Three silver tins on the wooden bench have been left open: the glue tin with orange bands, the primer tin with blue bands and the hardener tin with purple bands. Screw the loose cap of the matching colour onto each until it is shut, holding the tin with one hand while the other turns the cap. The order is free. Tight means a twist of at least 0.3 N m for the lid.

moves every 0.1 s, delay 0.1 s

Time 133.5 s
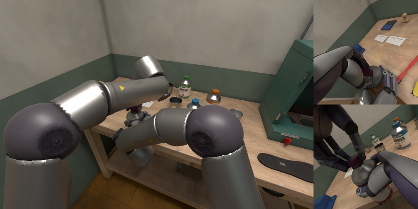C536 R466616375436534569573500568068t517508637i526592638m506593638r484596634 L469597372499600501565502424029t518472637i524428638m505426638r487433634

Ri500482498r499494500 L501500498500548499500t502468489
Ri500482498r499493500 L500500498500545499500m500513495
Ri500482498r499493500 L500499500500536499500
Ri500482498r499494500 L499499500500528499500
Ri500482498r499494500 L500500500500524500500
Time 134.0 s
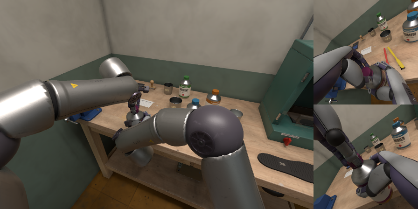C536 R466616375436534569573500568068t517508637i526592638m505593638r484596633 L469597372499600501487501401028t518472637i524428638m505426638r487433634

Ri500482498r499494500 L500500500500523500500
Ri500482498r499494500 L500500500500523500500
Rt501534496i500482499r499494500 L499500500500522500500
Ri500482499r499494500 L500500500499523500500
Ri500482498r499494500 L500500500499522500500t500468489
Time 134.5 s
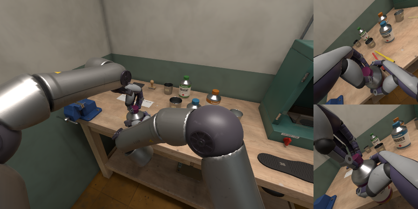C536 R466616375436534569573500568068t517508637i526592638m505593638r484596634 L469597372499600502446501416028t519472637i524428638m505427638r487433634

Ri500482498r499494499 L500500500500516500500
Ri500482498r499494499 L500499500500511499500t497468489
Ri500482498r499494499 L500500500499509500500
Rt500534496i500482499r499493500 L500500500500508500500
Ri500482499r499493500 L500500500501497500500t495469489
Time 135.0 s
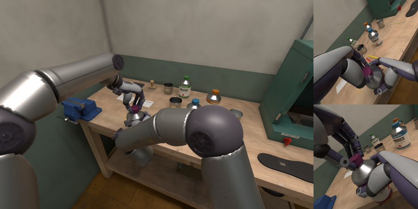C536 R466616375436534569574500568068t517508637i526592638m506593638r484596633 L469597372499600502425501434028t521472637i524428638m506427638r487433634

Ri500482498r499493500
Ri500482498r499493500
Ri500482498r499493500
Ri500482498r499493500
Ri500482498r499494500 L500499500500506500500
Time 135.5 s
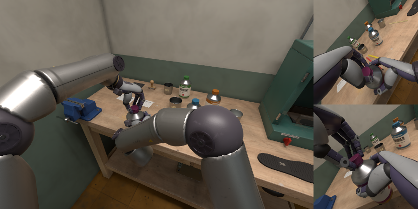C536 R466616375436534569574500568068t517508637i526592638m506593638r484596633 L469597372499600502427501432028t520472637i524428638m506427638r487433634

Ri500482499r499494500 L500499500499516500500t495469489i499518494
Ri500482499r499494500 L500500500499518500500
R500500500i500482499r499494500 L500500500500510499500
Ri500482498r499494500
Ri500481498r499494500
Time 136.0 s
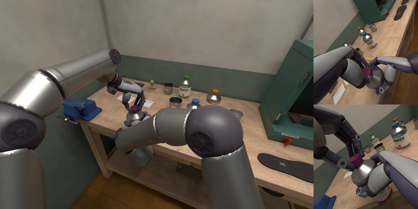C536 R466616375437534569574500567068t517508637i526592638m506593638r484596633 L469597371500600502416501446028t520472637i524428638m506427638r487433634

Rt499534495i500482498r499494500 Lt493469489
Ri500482498r499494500 L500500500500505500500
Ri500482498r499494499 L500500500500510501500
Ri500482499r499494499 L500500500500511501500
Rt499534496i501482499r499494500
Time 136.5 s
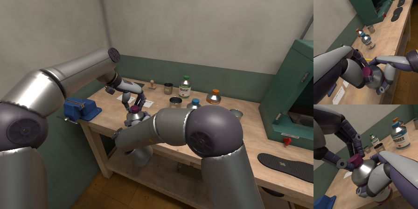C536 R466616375437534569574500567068t517508636i526592638m505593638r484596633 L469597371499600502411500453028t520472637i524428638m505427638r487433634

Ri501482499r499493500 Lt492469489
Ri501482498r499493500
Ri501481498r499493500
Ri501481498r499494500 Lt495484496i500509498m500506498
Ri501482498r499494500 Lt501500500i500499500m500499500
